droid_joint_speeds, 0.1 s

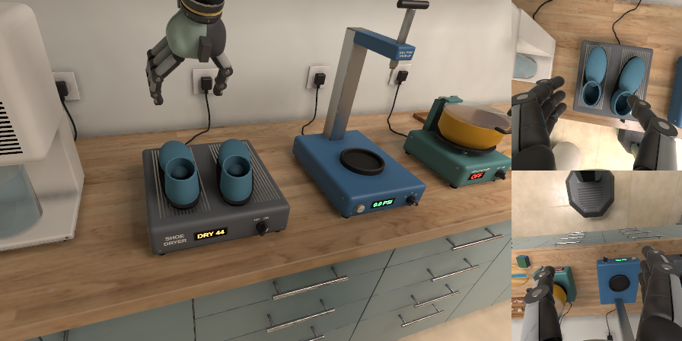R joints 133 8 -93 118 -70 39 116, 334 43 353, 0 0 -100, 0 100 0, 126, tips 0 -75 145, 23 74 147, 0 74 147, -23 74 147. L joints -27 129 5 80 -45 26 -155, 602 616 317, 39 10 -92, 8 -99 -8, 95, tips 0 57 145, 23 -56 146, 0 -56 146, -23 -56 146. Torso joints 860. Camera 48 692 525, 76 -31 -57, -32 -94 8

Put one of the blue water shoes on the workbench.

[0.00, 0.00, 0.01, 0.01, 0.00, 0.00, 0.01, 0.00, 0.000, 0.000, 0.000, 0.000, 0.000, 0.000, 0.000, 0.000, 0.000, 0.000, 0.000, 0.000, -0.32, 0.03, 0.11, -0.39, 0.24, 0.07, 0.02, 0.24, 0.000, 0.000, 0.000, 0.000, 0.000, 0.000, 0.000, 0.000, 0.000, 0.000, 0.000, 0.000, 0.000]
